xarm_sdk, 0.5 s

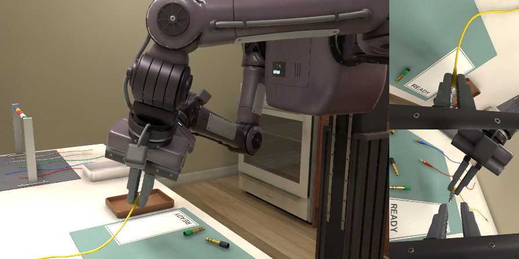R 530 157 112, 53 76 -38, 65 -8 75, 19. L 585 240 78, 7 -42 -91, 82 -49 29, 8. Camera 720 808 298, -37 -91 -19, -93 38 0
right.set_servo_cartesian([529.6, 157.0, 111.8, 116.4, -32.5, 130.2])
right.set_gripper_position(147)
left.set_servo_cartesian([584.5, 240.5, 77.9, 162.3, 18.0, 53.8])
left.set_gripper_position(61)

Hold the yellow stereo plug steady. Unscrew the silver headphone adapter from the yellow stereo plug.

right.set_servo_cartesian([529.7, 156.6, 111.7, 119.9, -41.2, 124.3])
left.set_servo_cartesian([584.8, 240.0, 78.4, 162.1, 18.8, 55.8])
left.set_gripper_position(0)
